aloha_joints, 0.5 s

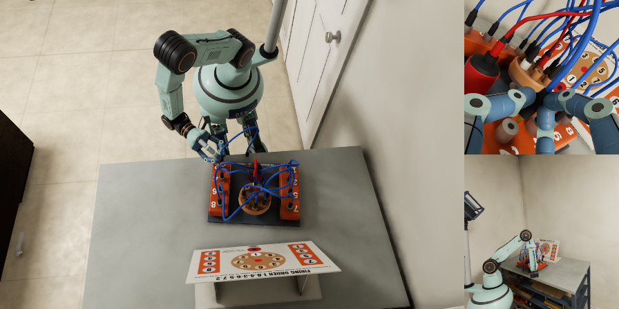R joints 69 46 131 91 97 -99, 319 -240 129, 94 34 -1, 34 -93 15, 6, tips 0 -15 145, 6 7 144, -4 7 142. Torso joints 272. Base. Camera 875 -464 1213, -44 22 -87, 45 89 0
[1.202, 0.798, 2.293, 1.591, 1.692, -1.720, 0.04, 0.000, -0.015, 0.145, 0.006, 0.007, 0.144, -0.004, 0.007, 0.142, 0.272, 0.000, 0.000, 0.000]

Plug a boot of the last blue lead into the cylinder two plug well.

[1.187, 0.835, 2.279, 1.602, 1.686, -1.738, 0.13, 0.000, 0.010, 0.130, -0.020, -0.011, 0.120, 0.017, -0.010, 0.122, 0.272, 0.000, 0.000, 0.000]
